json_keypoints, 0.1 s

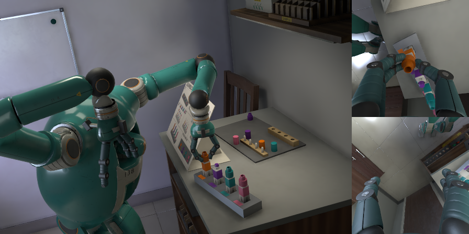R 307 -315 346, 0 0 -100, 0 100 0, 126, tips 0 -75 146, 12 74 147, -12 74 147. L 364 166 116, 0 0 -100, 92 40 0, 16, tips 0 16 144, 12 -17 146, -12 -18 146. Base. Camera 861 -1082 832, -40 84 -37, 92 37 -14
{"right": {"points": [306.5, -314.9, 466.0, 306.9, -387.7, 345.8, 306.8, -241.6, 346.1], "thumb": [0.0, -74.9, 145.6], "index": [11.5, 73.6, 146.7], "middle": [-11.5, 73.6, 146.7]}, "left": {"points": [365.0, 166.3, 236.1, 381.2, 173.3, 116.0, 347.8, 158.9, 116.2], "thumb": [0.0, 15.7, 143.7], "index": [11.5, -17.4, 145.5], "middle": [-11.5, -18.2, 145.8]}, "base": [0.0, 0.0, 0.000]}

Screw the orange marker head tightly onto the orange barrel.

{"right": {"points": [306.5, -314.8, 466.0, 306.9, -387.5, 345.8, 306.8, -241.4, 346.2]}, "left": {"points": [365.6, 165.2, 235.1, 375.9, 164.4, 115.0, 354.2, 166.1, 115.1], "thumb": [0.0, -22.3, 117.4], "index": [11.5, 14.4, 128.7], "middle": [-11.5, 14.9, 128.8]}, "base": [-0.1, 0.1, 0.000]}
